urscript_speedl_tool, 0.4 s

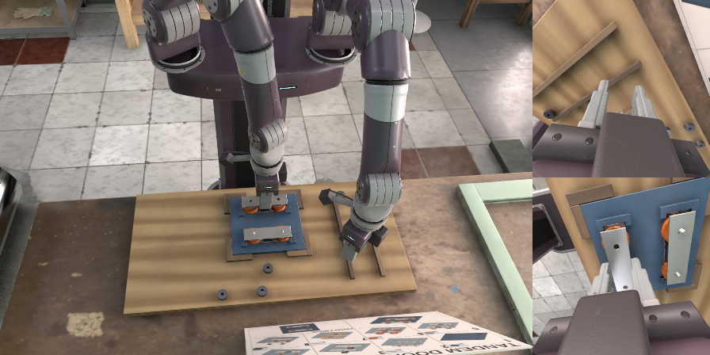R 20 828 587, -1 100 0, 10 0 -100, 29. L 216 812 444, 0 100 0, -65 0 -76, 36. Base. Camera 899, 2 79 62, 100 -3 0

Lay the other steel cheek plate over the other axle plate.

speedl(in_tool([0.000, 0.000, 0.015, 0.00, 0.00, 0.00]), a=5) # right
rq_move(254) # right
speedl(in_tool([0.000, 0.000, 0.000, 0.00, 0.00, 0.00]), a=5) # left
rq_move(158) # left
set_base([0.000, 0.000, 0.000])
